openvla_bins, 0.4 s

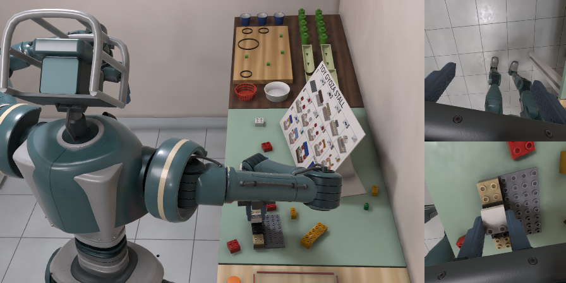R 134 228 1550, 6 76 65, 100 -7 -1, 31. L -317 -142 1578, 6 76 65, 92 20 -32, 110. Base. Camera 1257, -6 -75 -65

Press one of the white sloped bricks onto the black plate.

128 132 132 128 128 128 0 128 128 128 128 128 128 255 128 128 128
